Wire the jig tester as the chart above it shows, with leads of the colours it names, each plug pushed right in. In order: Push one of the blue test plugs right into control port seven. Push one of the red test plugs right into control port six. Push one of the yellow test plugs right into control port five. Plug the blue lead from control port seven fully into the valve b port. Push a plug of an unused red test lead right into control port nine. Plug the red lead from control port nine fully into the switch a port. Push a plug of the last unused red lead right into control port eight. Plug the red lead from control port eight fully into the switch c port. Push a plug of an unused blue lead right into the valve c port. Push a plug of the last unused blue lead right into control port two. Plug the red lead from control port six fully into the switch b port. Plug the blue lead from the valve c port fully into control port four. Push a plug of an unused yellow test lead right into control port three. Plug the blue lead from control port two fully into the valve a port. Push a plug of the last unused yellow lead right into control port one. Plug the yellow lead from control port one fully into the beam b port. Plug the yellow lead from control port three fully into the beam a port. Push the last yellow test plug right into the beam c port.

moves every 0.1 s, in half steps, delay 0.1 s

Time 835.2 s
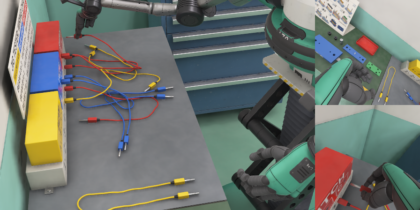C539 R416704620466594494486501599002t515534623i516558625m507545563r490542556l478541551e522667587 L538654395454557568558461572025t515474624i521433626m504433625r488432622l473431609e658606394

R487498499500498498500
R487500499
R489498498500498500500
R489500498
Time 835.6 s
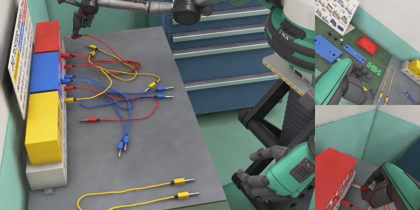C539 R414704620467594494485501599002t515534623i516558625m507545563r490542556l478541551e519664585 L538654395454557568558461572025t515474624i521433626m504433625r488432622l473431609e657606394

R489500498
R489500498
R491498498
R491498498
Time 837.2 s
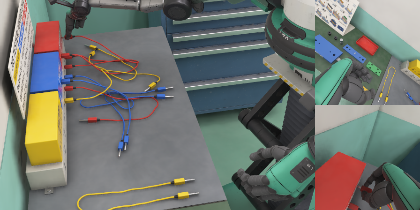C539 R407704619467594494485501599002t514534623i516558625m507545563r490542556l478541551e511656579 L538654395454557568558461572025t515474624i521433626m504433625r488432622l473431609e657606394

R500500498t503511497i502489496
R502500500t501504499i501496499
R502500500t500499500i500501500
R504502501499500502500t499499500i500501500
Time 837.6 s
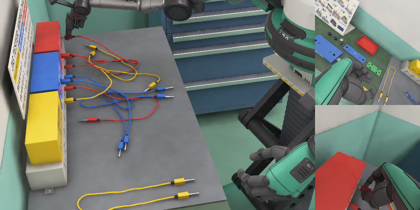C539 R407704619467594494485501599004t515533624i516559625m507545563r490542556l478541551e512657580 L538654395454557568558461572025t515474624i521433626m504433625r488432622l473431609e658606394

R517504502497500513500t499498500i499502500
R532504505494500526500
R543504506494500534500e594574555
R543500506494500534500
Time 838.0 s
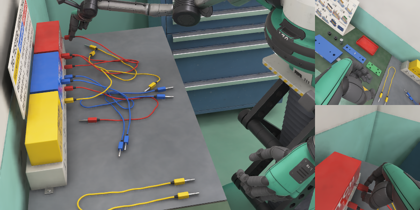C539 R411704619456589492484501599006t514532624i515561625m507545563r490542556l478541551e519665584 L538654395454557568558461572025t515474624i521433626m504433625r488432622l473431609e658606394

R528500504495498522500i500501500m500500501r500500501l500500501
Rt501499500i500502500m500500502r500498503l501498502
Rm500499507r500498506l501498505
Rt501501501i500498500m499499511r500498509l501498508
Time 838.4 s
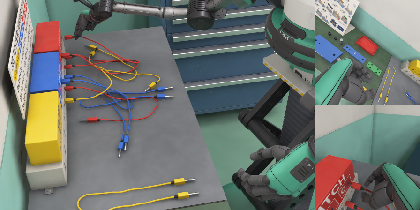C539 R415704620445583490484501599008t514531624i516562625m507545564r490541558l478540552e531673591 L538654395454557568558461572025t515474624i521433626m504433625r488432622l473431609e658606394

Rt500503501i500496500
hold
Rt500505500i500495500
Rt500505500i500495500
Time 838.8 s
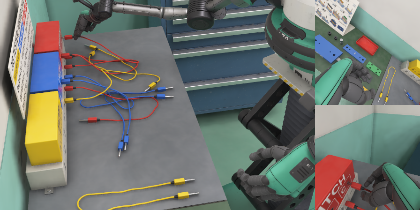C539 R415704620445583490484501599003t515533625i516559625m506544574r490540566l479539560e531673591 L538654395454557568558461572025t515474624i521433626m504433625r488432622l473431609e658606394

Rt500505500
Rt500505500i501495500
Rt500505500i500499500
Rt500506500
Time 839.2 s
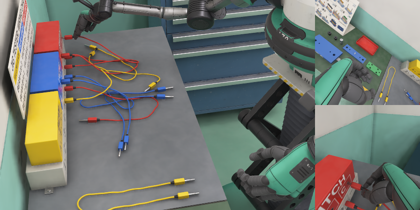C539 R415704620445583490484501599000t515538625i516555626m506544574r490540566l479539560e531673591 L538654395454557568558461572025t515474624i521433626m504433625r488432622l473431609e657606394

R500500500t501507498i501492498m500500499
Rt501509497i502488497m500500497r500501498l500500498
R498500500r500500497
R494500499t501509497m501500497l500500497
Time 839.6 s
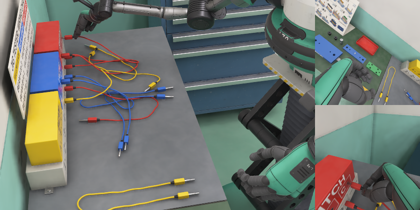C539 R415704620445583490484501599000t515540625i516554626m506544573r490540565l479539559e531673591 L538654395454557568558461572025t515474624i521433626m504433625r488432622l473431609e657606394

R489500497t501510497i502490497m501500497r500500497
R486500495l500501498
R485502496m500500498r500501498
R485504496i501492497l500501499
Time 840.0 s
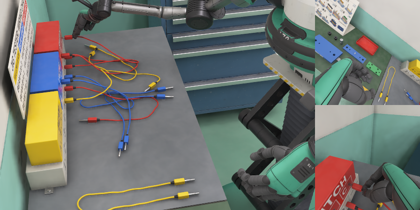C539 R414704620445583490484501599000t512540625i517550625m507544569r490540562l478540556e530672590 L538654395454557568558461572025t515474624i521433626m504433625r488432622l473431609e657606394

R482502494
R478504495
R476504494
R475504492
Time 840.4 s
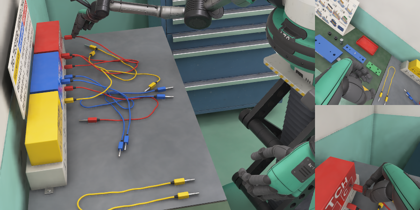C539 R413703620445583490484501599000t513541624i517551625m507544569r490541561l478540555e528671589 L539654395454557568558461572025t515474624i521433626m504433625r488432622l473431609e657606394

R473506490
R473506490t503510497i501491497l501500499
hold
Ri502490497m500500499r500501498
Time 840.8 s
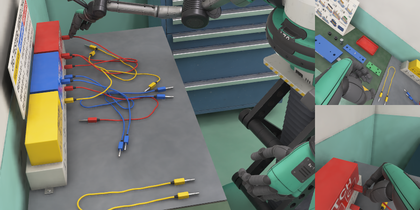C539 R410703619445583490484501599000t513541624i517551625m507544569r490541561l479540555e526670588 L539654395454557568558461572025t515474624i521433626m504433625r488432622l473431609e658606394

Rt503509497i501492497r500501499
hold
Rt503510497i501490497
R493506496t503508497i501492497
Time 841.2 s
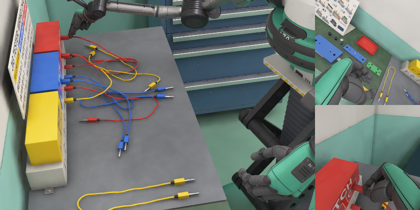C539 R410703619445583490484501599000t513541624i517551626m507544568r490542560l479540554e526670588 L539654395454557568558461572025t515474624i521433626m504433625r488432622l473431609e657606394

R504502499t503499499i500501499m500500503r500500502l500500502
R508500500t503489500i499512500m500500505r500498504l500500503
R508500500t502487500i499512500m500500506l500500503
R515488501500498500500i498516499r500498503
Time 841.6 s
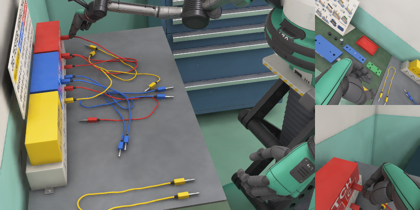C539 R411703619445583490483501599000t515536624i516554626m507544571r490540563l479540557e527671589 L538654395454557568558461572025t515474624i521433626m504433625r488432622l473431609e658606394

R529470501500494500500i499511500r500500502l500500502
R544462495500480500500i499506500
R555468482500458498500l500499501
R561480471500440498500r500500501
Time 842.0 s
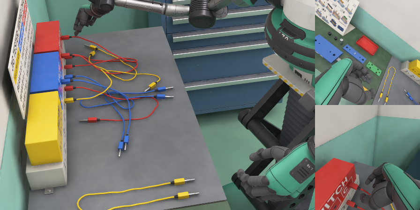C539 R417698618446583485474501597013t515527624i515567625m507544574r490540565l479540559e533672593 L538654395454557568558461572025t515474624i521433626m504433625r488432622l473431609e658606394

R561486463500434500500l500499501
R558490459500434500500
R556494458500434500500
R555498456498432499500
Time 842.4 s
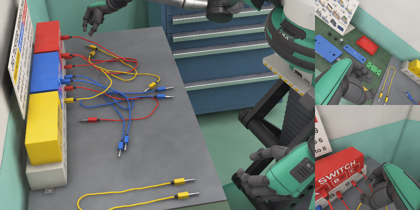C539 R429695609458583463435501576013t515527624i515567625m507544574r490540566l478539560e549674603 L538654395454557568558461572025t515474624i521433626m504433625r488432622l473431609e658606394

R555500454498432499500
R553500454498432499500
R552500452500434498500
R552500450500434498500
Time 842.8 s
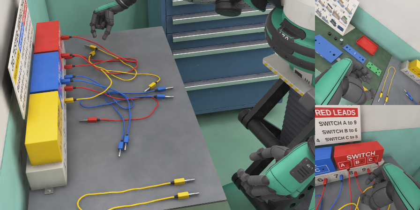C539 R441695599480583448408502538013t515527624i515567625m507544574r490540566l478539560e558671608 L538654395454557568558461572025t515474624i521433626m504433625r488432622l473431609e658606394

R554500450498432499500
R554502450498432499500
R551500448498432499500
R551500446498432499500
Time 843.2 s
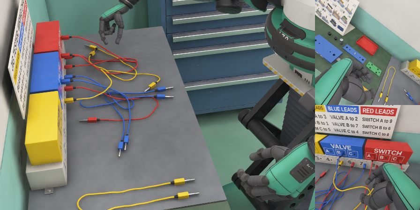C539 R453695588505583444400502493013t515527624i515567625m507544574r490540566l478539560e558669610 L538654395454557568558461572025t515474624i521433626m504433625r488432622l473431609e658606394

R553500446500432498500
R554500444500432498500
R554502444500432498500
R553506446498434499500
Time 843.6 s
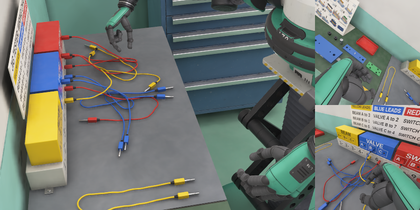C539 R465695578530583453414502449013t515527624i515567625m507544574r490540566l478539560e554667610 L538654395454557568558461572025t515474624i521433626m504433625r488432622l473431609e657606394

R553514448498434499500
R554526452500432498500
R552540459500432498500
R545552466500432498500
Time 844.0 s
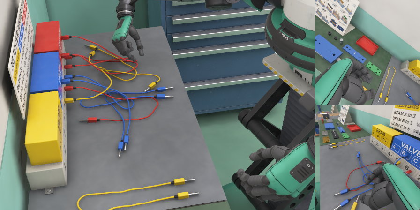C539 R476699569549583472446503416013t515527624i515567625m507544574r490540566l478539560e548666609 L538654395454557568558461572025t515474624i521433626m504433625r488432622l473431609e657606394

R538562476500434498500
R531568484500434500500
R526572489500434500500e449500467
R523568494500442500500e456496472
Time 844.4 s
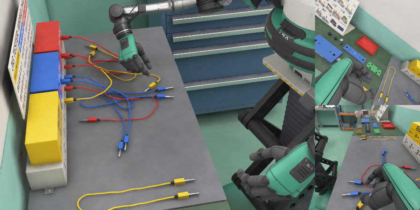C539 R484712566557582496490503401013t515527624i515567625m507544574r490540566l478539560e539667604 L538654395454557568558461572025t515474624i521433626m504433625r488432622l473431609e657606394

R518560500500458500500e471494480
R515544501500476500500e485498487
hold
R502504500
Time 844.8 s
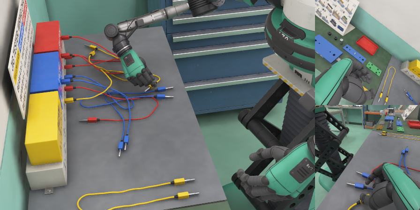C539 R487723566556582511516503401013t515527624i515567625m507544574r490540566l478539560e532666599 L538654395454557568558461572025t515474624i521433626m504433625r488432622l473431609e658606394

hold
R500500500
R500500500
R504500499499500502500
R507502496498498507500
R511502495498498509500
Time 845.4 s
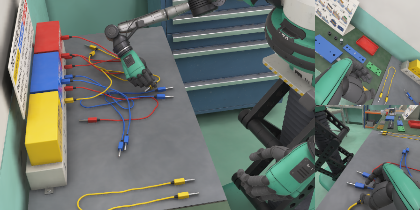C539 R487723566555583511516503401013t515527624i515567625m507544574r490540566l478539560e533666599 L538654395454557568558461572025t515474624i521433626m504433625r488432622l473431609e658606394

R511502493498496507500
R511502493498496507500
R511502493498498507500
R511502495499498506500
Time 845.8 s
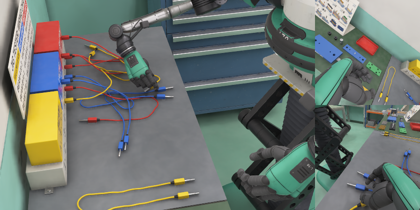C539 R489724565551586511518502402013t515527624i515567625m507544574r490540566l478539560e536666602 L538654395454557568558461572025t515474624i521433626m504433625r488432622l473431609e658606394

R509502496499498506500
R509504496498496509500
R511504495498496509500
R510506498498498507500
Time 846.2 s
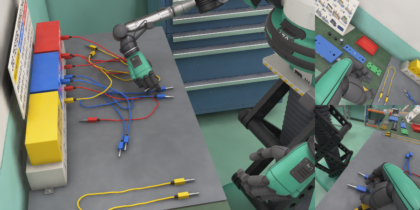C539 R491725564546588512520503402013t515527624i515567625m507544574r490540566l478539560e538665604 L538654395454557568558461572025t515474624i521433626m504433625r488432622l473431609e658606394

R508506500498498507500
R509508502498498507500
R506508501498496507500
R506508501499496506500
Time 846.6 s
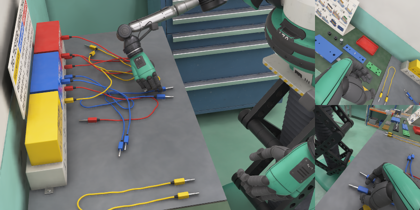C539 R493726563541591511522502402013t515527624i515567625m507544574r490540566l478539560e541664607 L538654395454557568558461572025t515474624i521433626m504433625r488432622l473431609e658606394

R504510501499498506500
R504510501499498506500
R502510501
R502510500
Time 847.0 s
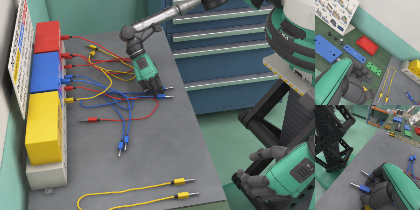C539 R494729564537592511524503403013t515527624i515567625m507544574r490540566l478539560e543664608 L538654395454557568558461572025t515474624i521433626m504433625r488432622l473431609e658606394

R500500500
Ri500500501
R500500502500500500500
hold
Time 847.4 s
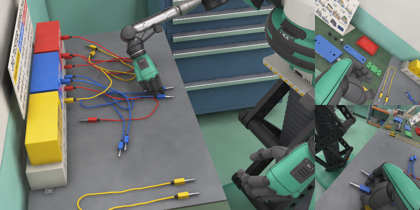C539 R494729563536593511524503403014t515527624i515567625m507544574r490540566l478539560e543664608 L538654395454557568558461572025t515474624i521433626m504433625r488432622l473431609e658606394

hold
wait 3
R502498500t500503500i500496500
Rt500505500i500494500
Rt500505500i500493500
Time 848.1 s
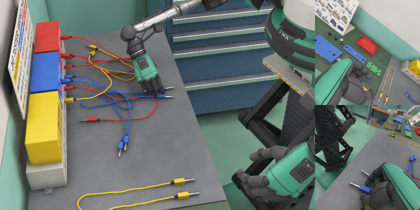C539 R494729563536593511524502403011t515528624i515565626m507544574r490540566l478539560e543664608 L538654395454557568558461572025t515474624i521433626m504433625r488432622l473431609e658606394

Rt500505500i501493500
Rt500504500i501493500
Rt500504500
Rt501504499i501494498
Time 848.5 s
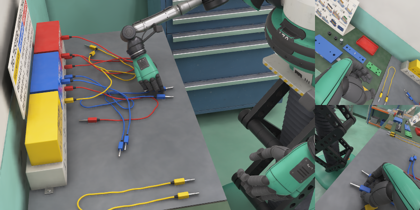C539 R494729563536593511524503403004t515533625i516559627m507544574r490540566l478539560e543664608 L538654395454557568558461572025t515474624i521433626m504433625r488432622l473431609e657606394

Rt501510496i502488495m500500498r500501498l501500498
Rt502516494i503483493m500500497r500500497
Rt502518494i503483493l501500497
Rm500500497r500500497l501500497
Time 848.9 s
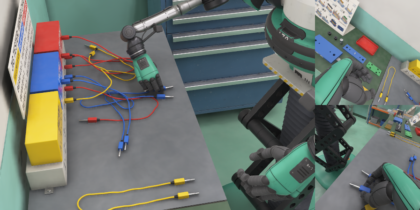C539 R494729563536593511524503403002t515533624i516557626m507544572r491540564l479539558e543664608 L538654395454557568558461572025t515474624i521433626m504433625r488432622l473431609e658606394

Rm500500497r500500497
Ri502483493m500500497l500500498
Rm500500497r500500497l500500498
hold
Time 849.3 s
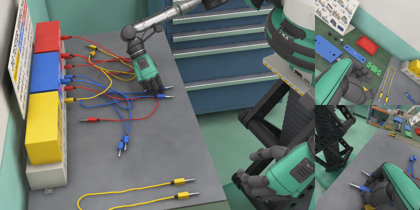C539 R494729563536593511524503403002t515533624i516557626m507544568r491540561l479539555e543664608 L538654395454557568558461572025t515474624i521433626m504433625r488432622l473431609e657606394

Rm500500497r499500497l500501498
R500486498500502500500
R500464492500506500500
R500446492500520500500m500500497r500501498l500501498
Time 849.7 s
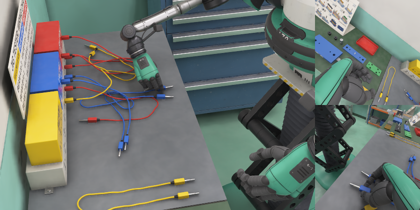C539 R494727563536593511523503403002t515533624i516557626m507544566r490540558l479540553e543664608 L538654395454557568558461572025t515474624i521433626m504433625r488432622l473431609e658606394

R501442498500542500500
R501442504498558500500
R501442506498564500500m500501499r500502499l500501499
R498440507498564500500
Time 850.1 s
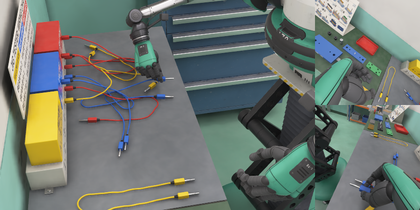C539 R494715562537593499493502400002t515533624i516557626m507544563r490541557l478541551e550658615 L538654395454557568558461572025t515474624i521433626m504433625r488432622l473431609e657606394

R494442508500564500500
R485444508500564500500
R477450508500564500500
R467458508498564500500
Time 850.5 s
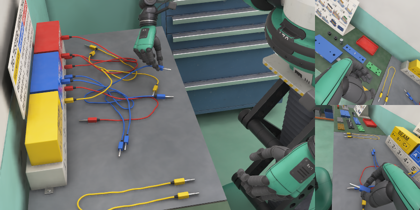C539 R492704562533593483451502413003t515534624i516557626m507545563r490542556l478542551e565658618 L538654395454557568558461572025t515474624i521433626m504433625r488432622l473431609e658606394

R457468508498564500500
R450476508498564500500
R448484506500564500500
R448490505500564502500e508500500
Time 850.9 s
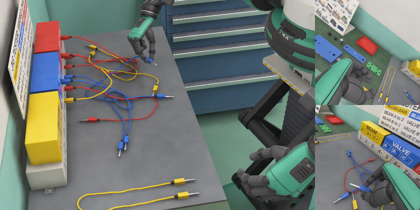C539 R483698563522593469418501443003t515534624i516557626m507545563r490542556l478542551e572661617 L538654395454557568558461572025t515474624i521433626m504433625r488432622l473431609e658606394

R448496505500564502500e502500500
R448498505499562502500e495504497
R447498503499562502500e488508495
R447498503500564502500
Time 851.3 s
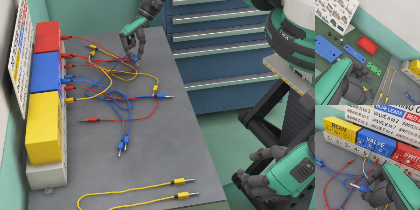C539 R471697564507593463401501485003t515534624i516557626m507545563r490542556l478542551e572661617 L538654395454557568558461572025t515474624i521433626m504433625r488432622l473431609e658606394

R447500501500564502500
R447500501500564502500
R447502501500564500500
R445502501500564500500e437518478
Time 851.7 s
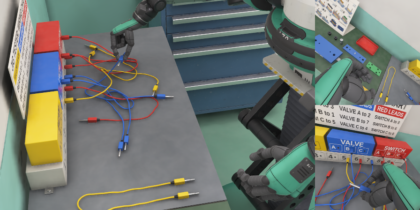C539 R459697565488593464406501535003t515534624i516557626m507545563r490542556l478542551e564666613 L538654395454557568558461572025t515474624i521433626m504433625r488432622l473431609e658606394

R444502499500564500500
R444502499500564500500
R444502497500564500500
R444506497502564500500
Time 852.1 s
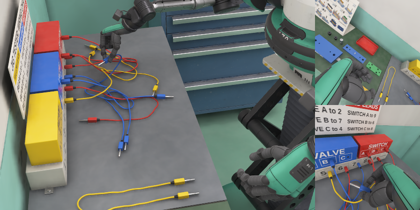C539 R447698565473593473431501572003t515534624i516557626m507545563r490542556l478542551e549670606 L538654395454557568558461572025t515474624i521433626m504433625r488432622l473431609e657606394

R446508497502564500500
R446512497502564500500
R447516494500564500500
R451520491500554500500
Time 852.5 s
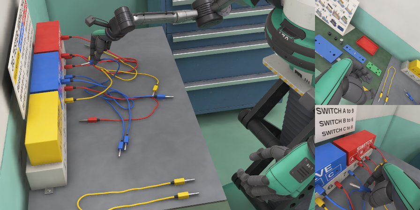C539 R437699566465593486464500593003t515534624i516557626m507545563r490542556l478542551e537674594 L538654395454557568558461572025t515474624i521433626m504433625r488432622l473431609e657606394

R456526490502538500500
R469524493502522500500
R487514497
hold
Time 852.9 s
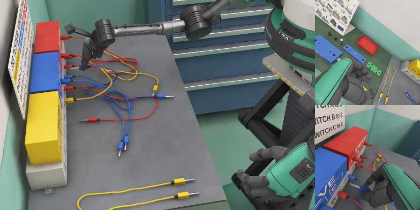C539 R429704565463593496488500599003t515533624i516557626m507545563r490542556l478542551e526675579 L538654395454557568558461572025t515474624i521433626m504433625r488432622l473431609e658606394

hold
hold
R500500500
R498500499
R494500499
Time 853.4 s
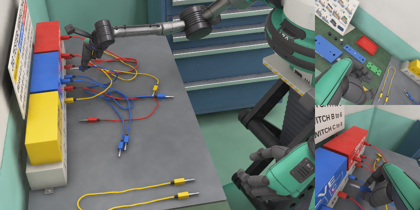C539 R429704565463593496488500599003t515534624i516557626m507545563r490542556l478542551e526675579 L538654395454557568558461572025t515474624i521433626m504433625r488432622l473431609e658606394

R491500498500500498500
R489500498
R489500498501498498500
R489498498501498498500
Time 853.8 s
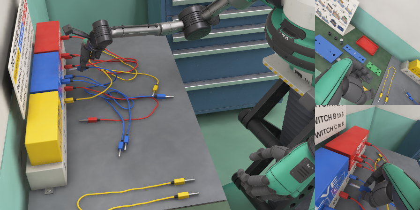C539 R427704565464593496488500599003t515533624i516557626m507545563r490542556l478542551e525675577 L538654395454557568558461572025t515474624i521433626m504433625r488432622l473431609e658606394

R489500498
R489500498500500498500
R489500498
R489500498501498498500
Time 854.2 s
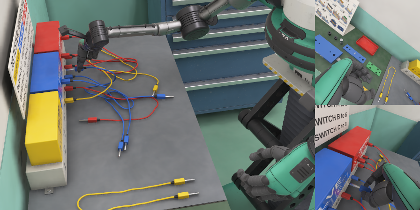C539 R425704564466594496488500599003t515533624i516557626m507545563r490542556l478542551e523674576 L538654395454557568558461572025t515474624i521433626m504433625r488432622l473431609e657606394

R489500498
R491500498
R491500498
R489498498t503518494i503484494r499501500
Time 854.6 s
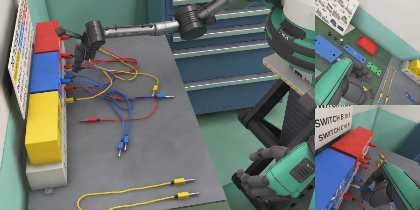C539 R423704564467594496487499599003t515534624i516557626m507545563r490542556l478542551e521673574 L538654395454557568558461572025t515474624i521433626m504433625r488432622l473431609e658606394

R489498498
R491500498
R493500498
R491498498
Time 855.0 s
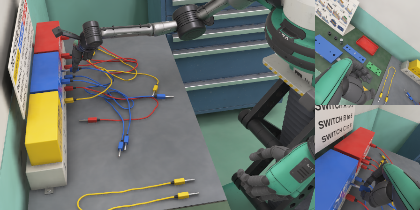C539 R421704564467594496487499599002t516534624i516557626m507545563r489543556l478542551e520672572 L538654395454557568558461572025t515474624i521433626m504433625r488432622l473431609e658606394

R492500500
R491500498
R489500498
R487498499
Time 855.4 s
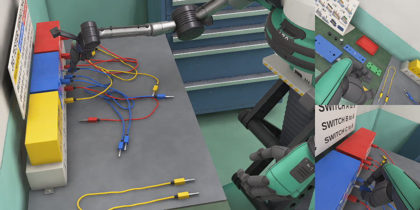C539 R419704563467594496487499599002t516534624i517557626m507545563r489543556l478542551e518671571 L538654395454557568558461572025t515474624i521433626m504433625r488432622l473431609e658606394

R487498497
R487500497
R487500497
hold
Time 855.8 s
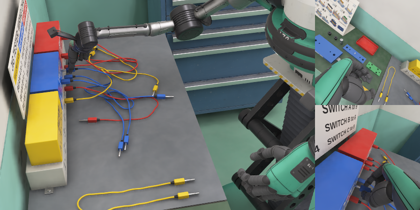C539 R418704563467594496487499599002t515534624i516557626m507545563r489543556l478542551e517670569 L538654395454557568558461572025t515474624i521433626m504433625r488432622l473431609e658606394

R496500499
hold
hold
R500500500t503513496i502487495
